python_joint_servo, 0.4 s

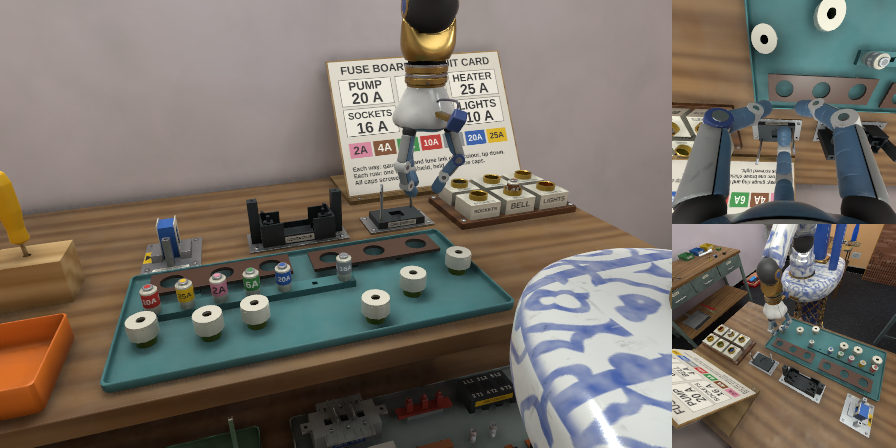R joints -36 34 -29 107 23 45 -69, 497 103 126, 0 1 -100, 45 89 0, 31, tips 0 -24 147, 20 12 147, -20 12 147. Torso joints 580. Base. Camera -110 384 371, 88 -21 -43, -24 -97 -4
arm.servo_j([-0.621, 0.590, -0.502, 1.859, 0.395, 0.793, -1.199])
arm.gripper.move(0.031)
arm.move_thumb(0.000, -0.024, 0.147)
arm.move_index(0.020, 0.012, 0.147)
arm.move_middle(-0.020, 0.012, 0.147)
torso.move(0.580)
base.move(0.000, 0.000, 0.000)

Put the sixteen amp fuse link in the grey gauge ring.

arm.servo_j([-0.827, 0.588, -0.475, 1.876, 0.389, 0.774, -0.971])
